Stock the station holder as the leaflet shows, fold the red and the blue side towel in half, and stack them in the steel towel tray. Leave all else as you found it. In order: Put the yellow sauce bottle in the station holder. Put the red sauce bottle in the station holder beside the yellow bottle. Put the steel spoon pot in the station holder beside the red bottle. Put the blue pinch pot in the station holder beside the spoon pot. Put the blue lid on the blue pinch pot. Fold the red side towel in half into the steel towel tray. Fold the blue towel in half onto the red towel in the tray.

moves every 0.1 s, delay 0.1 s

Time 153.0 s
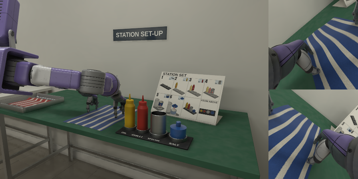C510 R475591529500600499552501586041t515508624i515586626m507544574r490540566e454525435 L429591556500600500448500415041t515491625i515415626m506456574r490460566e342534553

R501505500 L500505501
R500502500 L500503500500499500500
hold
hold
L499502500i500498499
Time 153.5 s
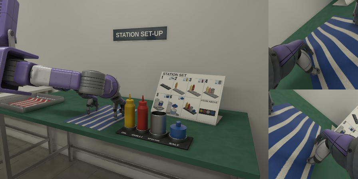C510 R475592529500600500552500585041t515508624i515585626m507544574r490540566e454525435 L429592556500600500448500414041t515491625i515415625m506456574r490460566e343535552

Rt500502500i500499499 Lt501498500i500501500
Rt500506500i500498500 Lt500497500i500504500
Rt501511500i501492500m500500498r500501498 Lt500492500i500509500m500500498r500500498
Rt501516499i501488500m500500497r500500497 Lt501487499i501514499m500500497r500500497
Ri501488499m500500497r500500497 Lt501486499i501513499m500500497r500500497
Rt501514499i501489499m500500497r500500497 Lt501486498i501512498m500500497r500500497
Ri500493499m500500497r500500497 Li500507499m500500497r500500497
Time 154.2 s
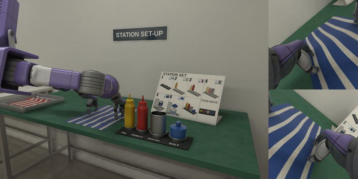C510 R475592529500600500552500585024t515520624i516575625m507544571r490540563e454525435 L429592556500600500448500414027t515484624i516428625m506456571r490460563e342535552

Rt500506500i500497500m500500497r500500497 Li500503500m500500497r500500497
Rm500500497r500500497 Lt500496500m500500497r500500497
Rm500500499r500500499 Lt500499501i500499501m500500499r500500499
Rt500501500i500502501m500500502r500500502 Lt500502501i499496501m500500502r500500503
Rt500498500i499504501m500500506r500500506 Lt500505501i499493501m500500506r500500506
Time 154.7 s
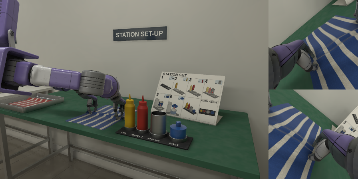C510 R475592528500600500552500585020t515522624i516570625m507544567r490540559e454525435 L429592556500600500448500414016t516476624i516433624m506456567r490460559e342535552

Rt500497500i499504500m499500506 Li499492501m500500506r500500506
Ri499505500m499500505r500500504 Lt499506501i499492501m500501503r500500504
Rt499497500i499505500m500500502 Lt499507501i499493501m500500502
Ri500502500 Li499493501
Lt499507500
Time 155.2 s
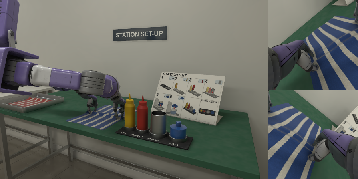C510 R475592529500600500552500585024t515520624i515575625m506544574r490540566e454525436 L429592556500600500448500414022t515479624i515427625m506457574r490460566e342535552

Rt499497500
Li499495500
Rt500499500 Lt500496500i500502500
Rt500505500i500495500m500500499 Lt501489499i501508499m500500498r500500498
Rt500510499i501490499m500500497r500500497 Lt501485498i501512498m500500497r500500497
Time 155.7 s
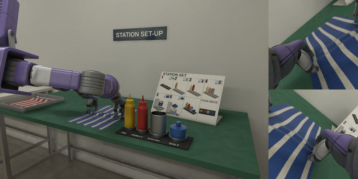C510 R475592529500600500552500585024t515520624i515575625m506544574r490540566e454525435 L429592556500600500448500414026t515483624i515426625m506457574r490460566e342535553

Rt501513498i502487498 Lt501486497i501513497m500500497r500500497
Rt501514498i501489498m500500497r500500497 Lt501492498i501509498m500500497r500500497
Rt501512498i501493499m500500497r500500497 L501501500t500496500m500500497r500500497
Rt500509498i500495499m500500497 Li500502500m500500497r500500497
R501502500t500505499i500498500m500500497r500500497 Lt500500501i500500501m500500497r500500497
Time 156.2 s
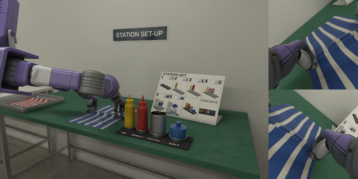C510 R475592528500600500552500585005t516532623i517561623m507544569r490540561e454525435 L429592556500600500448500414005t516468622i516439623m506457569r490460561e342535552

Rt499501501i499501501m500500497r500501497 Lt500501501m500500497
Rt499501501i499501501m500500497 Lt500499500i500500501r500499498
Rm500501498 Lt500500501m500499499r500498499
Rt500505499i500495499r500501499 Lt500496499i500504499
Ri501496499m500501499 Lt501492498i501507498m500499499
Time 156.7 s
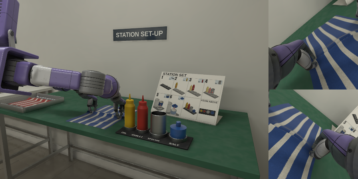C510 R475592529500600500552500585003t516534623i516560624m507544565r490541558e454525435 L429592556500600500448500414004t515467623i516440624m506456565r490458558e343535552

Rt500508498i501493498r500501499 Lt501491498i501508498r500499499
Rt500509497i501494498m500500499r500501499 Lm500499498
Rm500500499 Lt500496499i500504499
Rt500508498i500495499 Lt500495499i500505499r499500499
Rr500500499
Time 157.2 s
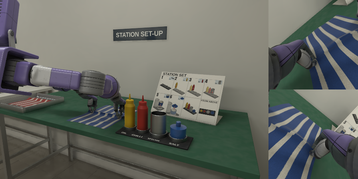C510 R475592529500600500552500586000t515537623i516556624m507545563r490543556e454525435 L429592556500600500448500414000t516461623i517446623m507455563r489457556e343535552

Lt500494498i501506498
Rt501509498i501494498 Lt500493498
hold
Ri501493498 Li501506498
Rt501509497
L500502501i501507498
R501503500500500500500t501510497i501492498
L500502501t500492498
Ri501492497
R501503500t501511497
Ri501492497 Li501508497
hold
hold
Lt500492497
Ri502491497
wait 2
R501498500t502511496 L501497501
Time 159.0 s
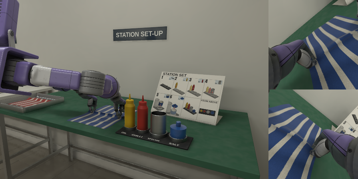C510 R475592529500600500552500586000t515538624i517555624m507545563r490543556e454525435 L429592556500600500448500414000t516461623i516446624m507455563r489457556e342535552

R501491500 L501490501
R501481500 L501480501
R500473500 L500473501
R499475500 L500475500
R499482500 L501482500
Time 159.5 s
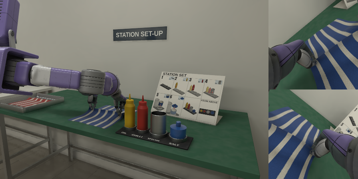C510 R475584529500600500552500586000t515539623i517554624m507545563r490543556e454523434 L429584557500600500448500414000t516461623i516446624m507455563r489457556e342531554

R500492500 L501492500
hold
hold
R500500500 L500500500
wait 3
L500499500
hold
